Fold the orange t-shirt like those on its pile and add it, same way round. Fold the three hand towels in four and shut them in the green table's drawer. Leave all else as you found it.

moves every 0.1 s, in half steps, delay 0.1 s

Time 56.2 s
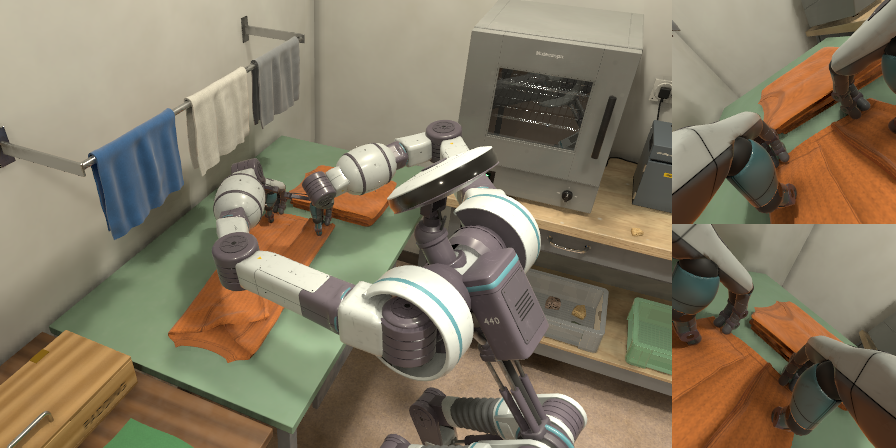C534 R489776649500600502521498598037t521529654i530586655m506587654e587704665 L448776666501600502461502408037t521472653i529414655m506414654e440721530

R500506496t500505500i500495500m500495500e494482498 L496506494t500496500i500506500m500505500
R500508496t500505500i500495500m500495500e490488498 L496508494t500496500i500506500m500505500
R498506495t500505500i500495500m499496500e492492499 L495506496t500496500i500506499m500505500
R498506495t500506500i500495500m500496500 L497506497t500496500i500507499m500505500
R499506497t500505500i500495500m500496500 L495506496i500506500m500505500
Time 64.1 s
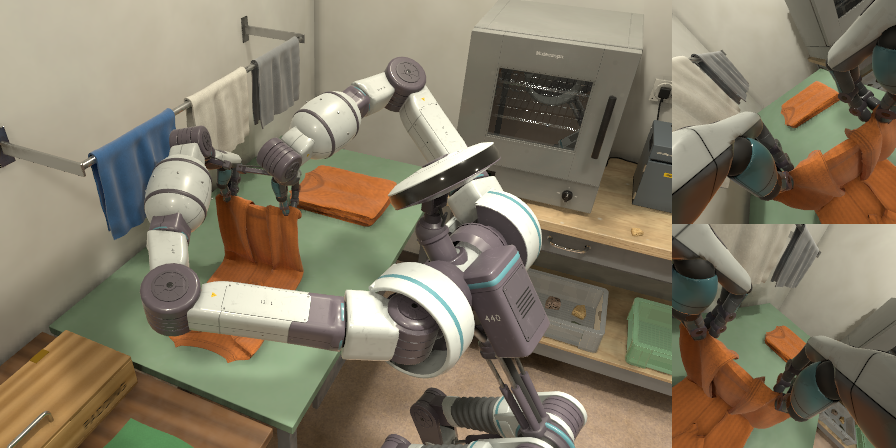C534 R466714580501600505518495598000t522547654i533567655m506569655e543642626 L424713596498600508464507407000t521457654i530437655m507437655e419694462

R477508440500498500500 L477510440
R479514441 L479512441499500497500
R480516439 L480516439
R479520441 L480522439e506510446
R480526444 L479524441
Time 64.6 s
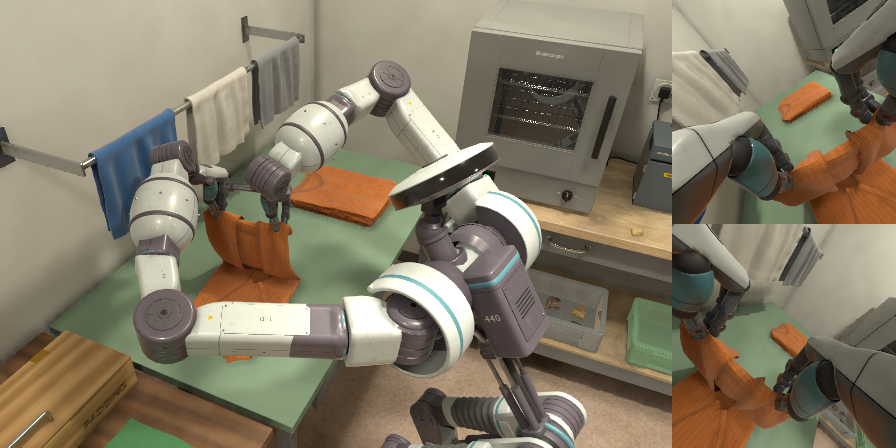C534 R461717565501600505517495598000t522547654i533567655m506569655e531641615 L418716580502600507464507407000t521457654i530437655m507437655e420698447

R482530445 L480528444
R481532446500500500500 L482534445501500498500
R481534448e460510455 L481536446501498498500
R483540449500498500500 L481536446e512518446
R484542450 L483540449e513516449
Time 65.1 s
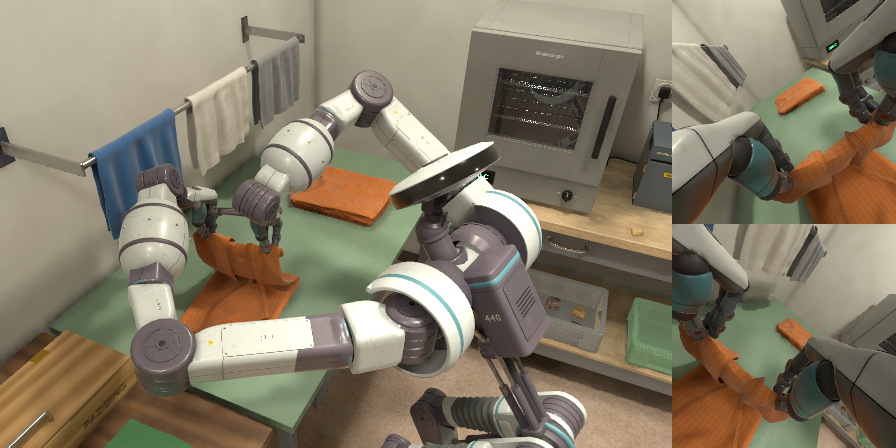C534 R456724551501600505517495598000t522547654i533567655m506569655e519644604 L414723566502600508464508407000t521457654i530437655m507437655e422703432

R484544452e452542471 L484542452e514516452
R485546454e445572485 L485548454501500498500e517518455
R486552457500500500500e443590491 L484552456e515520454
R485556459e453572482 L485556459e515520459
R484554461502498501500e464544472 L487556460
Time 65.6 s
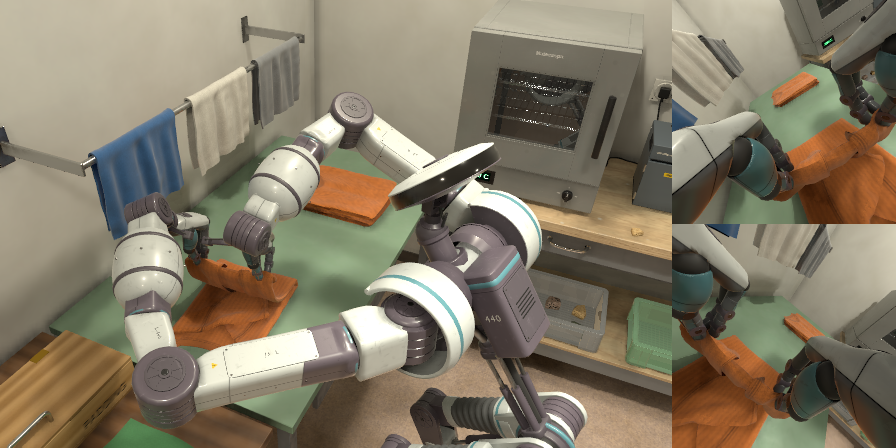C534 R452737537501600506517494598000t522547654i533567655m506569655e506659597 L409736552503600508465509407000t521457654i530437655m507437655e426708419

R488556462 L487556460
R491558464 L490558463
R490562467 L488560467500498500500
R488562471e473556482 L488562471
R491564475e471578487 L489562474503500499500
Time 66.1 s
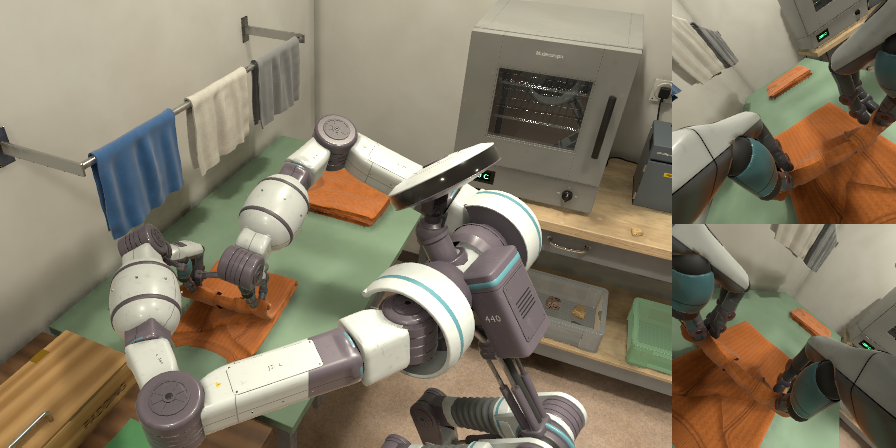C534 R448752527501600507516493598000t522547654i533567655m506569655e497670589 L406751541503600508466509407000t521457654i530437655m507437655e430713410

R492564477e476564485 L492564477503500499500
R492564479499498502500e478560484 L492564477
R494558482e482564490 L495558481e507508490
R498538488e492550494 L497540488e503506493
R499514497500500500500 Le501502498
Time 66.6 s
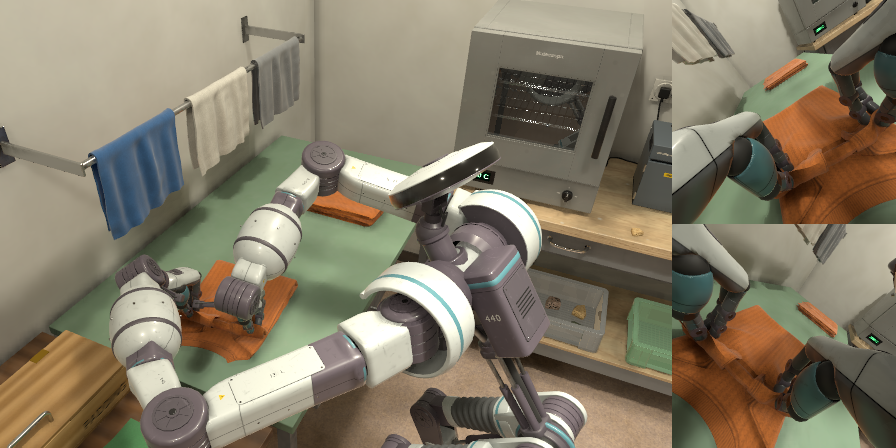C534 R446768522501600507515493599000t522547654i533567655m506569655e491687585 L403767536504599510466510407000t521457654i530437655m507437655e433717404

L500500500
hold
hold
hold
L499502502
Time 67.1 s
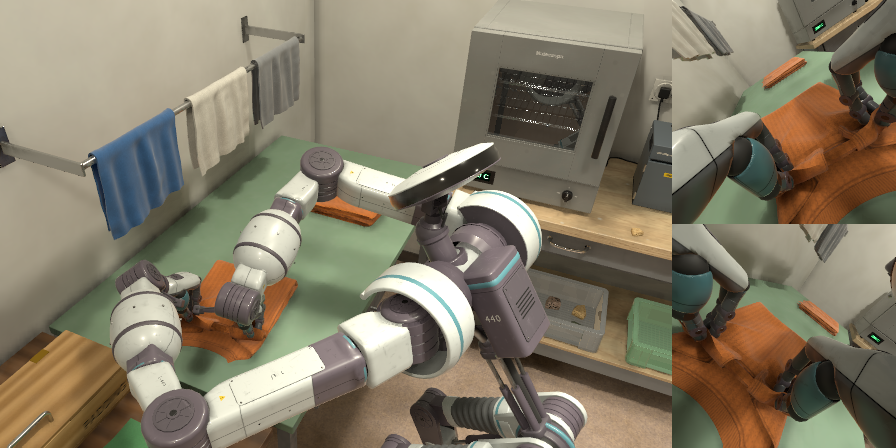C534 R446771521501600507515493599000t522547654i533567655m506569655e491690585 L403770535503599510466510407000t521457654i530437655m507437655e433717404

R499502502 L501502503
L501502503
hold
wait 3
Rt503527488i496485492m500493495 Lt503470488i498517492m500506495
Rt500504496i496503498m500506498 Lt501492496i499496499m499490499
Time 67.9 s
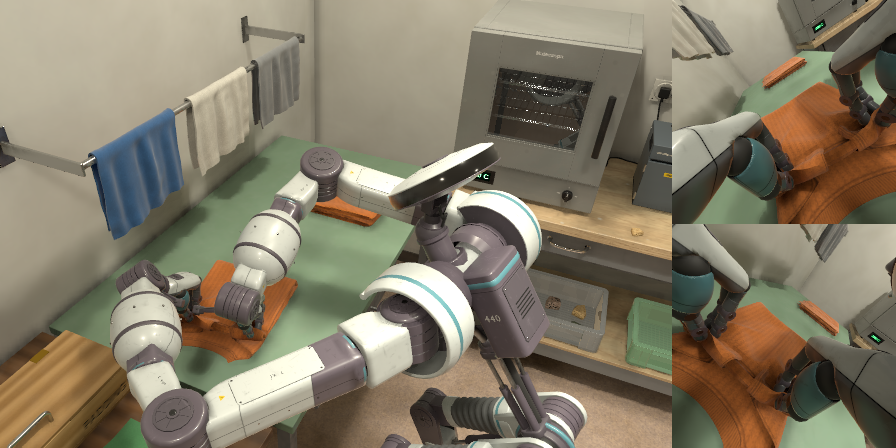C534 R446771521501600507515493599000t522547654i533567655m506569655e491690585 L403770535503599510466510407000t521457654i530437655m507437655e433717404

Rt500485500i498517500m500515500 Lt501511499i501481500m499480499
Rt500481500i498518500m500516500 Lt502515500i503479500m500484500
Rt500479501i499517500m500512501 Lt501518501i503479499m500485501
Rt500491500i499506500m500504500 Lt500508500i501492499m500493500
Rt500499500i500501500 Lt500502500i500499500m500496500
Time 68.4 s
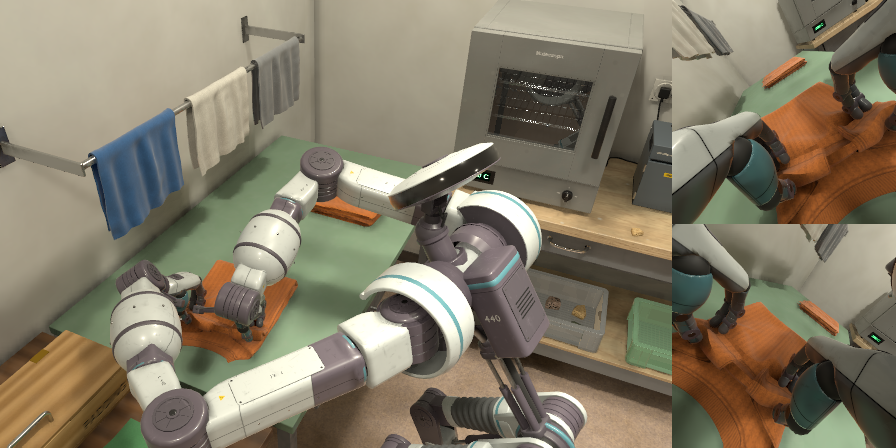C534 R446771521501600507515493599035t521531653i530586654m506586654e491690585 L403770535503599510466510407032t522469653i530415655m506417654e433717404

Lt500499500
hold
hold
R499496502 L502498501497500501500
R498494504497500501500 L504494502
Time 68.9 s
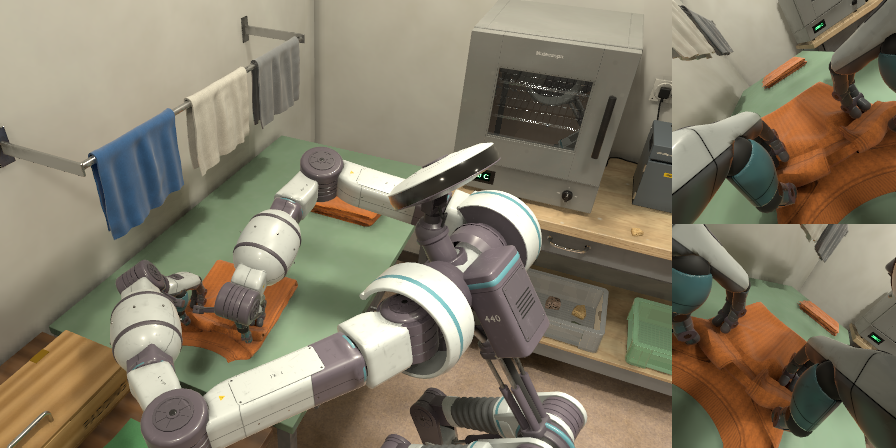C534 R446771521501600507515493599037t521529653i530587654m506587654e491690585 L403770535503599510466510406037t522471653i530414655m506414654e433717404

R498490506493498501500 L505490504493500501500
R497486507491498501500 L507488505490500504500
R496482509490498502500 L508484506487500505500
R496482509488498502500 L508482506487500505500
R496482509488498502500 L510482507487500505500
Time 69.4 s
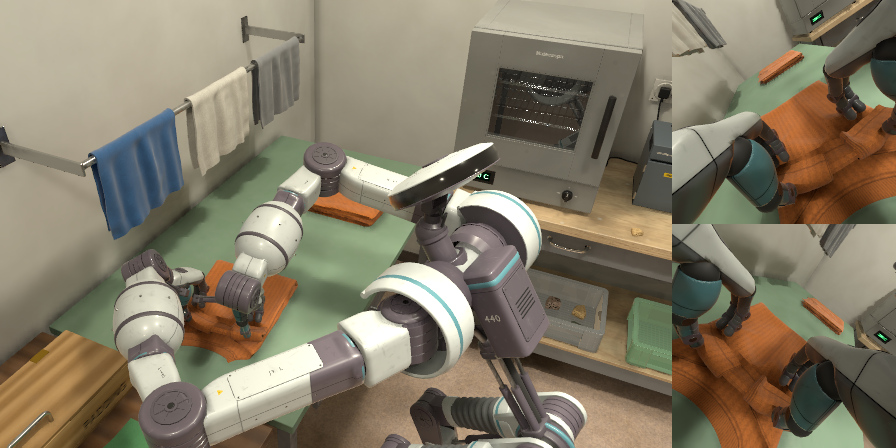C534 R445768522500600501514499599037t521530653i530587654m506587654e492689590 L404768536501600502466503406037t522471653i530414655m506414654e432716407

R493482510488498502500 L508482506487500505500
R494482508488498502500 L507484505488500503500
R497484507491498501500 L507486505490500504500
R498492506494498499500 L505490504
L502496501497500501500
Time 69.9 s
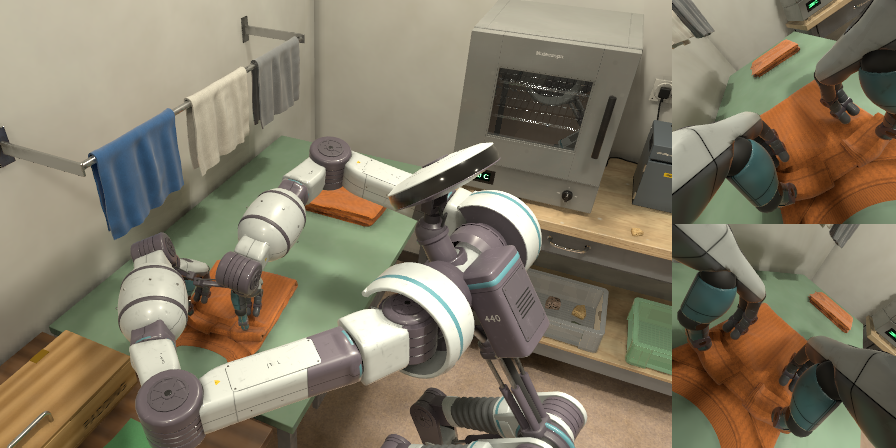C534 R443763524499600491512509599037t521530653i530587654m506587654e496688597 L407763537496600491466490406037t522471653i530414655m506414654e429713412

hold
hold
R508500521 L506500522
R516498544502502501500 L512500544
R524498567e531486555 L519500569e478500556
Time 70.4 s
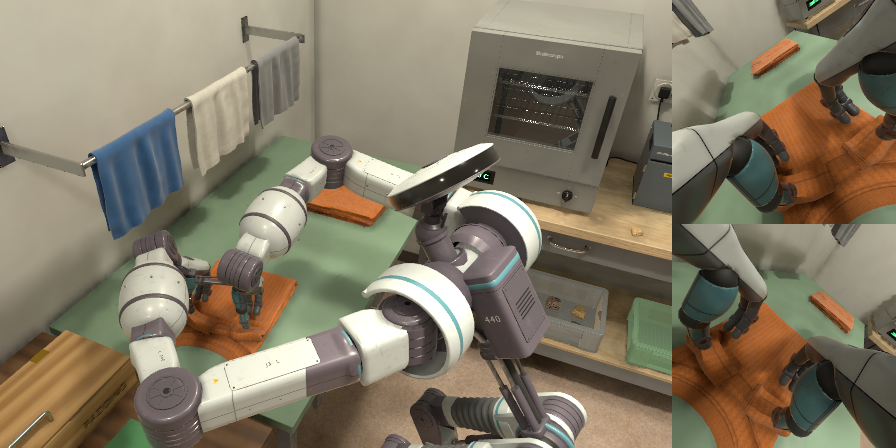C534 R444763526499599490512510599037t521530653i530587654m506587654e497688599 L407763538496599490467490406037t522471653i530414655m506414654e429713413

R531500581500502500500e541446557 L521500583e476498562
R535500591501502498500e556412552 L524498593503498499500e475498574
R537496596503504499500e561430556 L527498596e477502579
R538494599e562466568 L526498598e479502585
R538498601501502498500e563488572 L525500600502500501500e483502582
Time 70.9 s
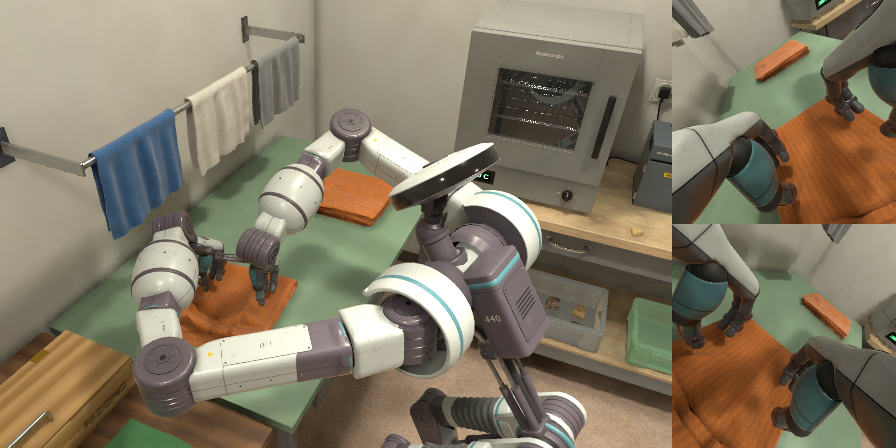C534 R453763550498600492514509599037t521530653i530587654m506587654e509675614 L413762562497600491467491406037t522471653i530414655m506414654e422713432

R534498595503502499500 L525500595e486500583
R531500585503504499500e558476548 L524500586504500502500e490502574
R527498570e550458530 L520498571504498500500e493500562
R524498556e544462523 L515498556
R517498542503502499500e531482520 L511498541
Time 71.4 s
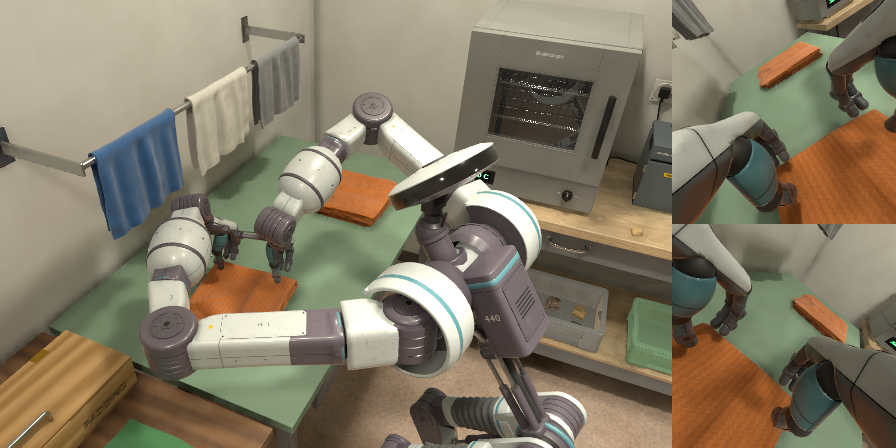C534 R461762572498600492516508598037t521530653i530587654m506587654e525669629 L419762585498600492468492406037t522471653i530414655m506414654e419713453

R512500529 L508500527
R505500515 L503500514
hold
hold
hold
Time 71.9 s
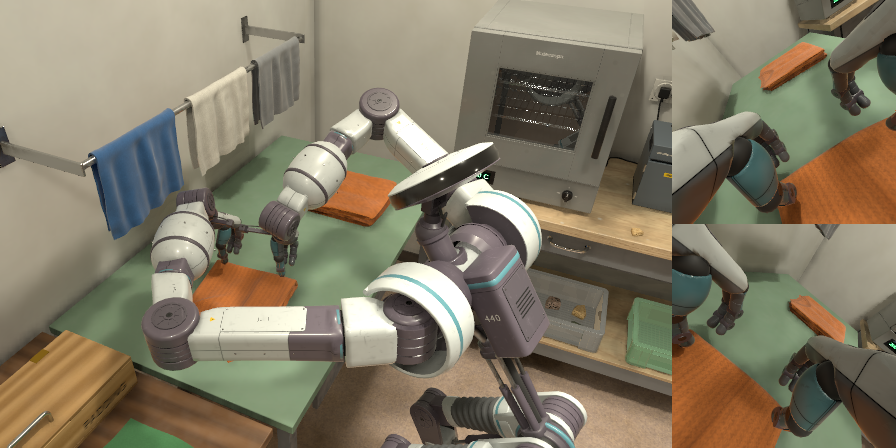C534 R464762578499600493517507598037t521530653i530587654m506587654e530666632 L421762591498600493468493406037t522471653i530414655m506414654e419713459

hold
hold
R500518500 L499518502
R500534500 L500534500
R498542499 L500542500
R498540499 L499538502
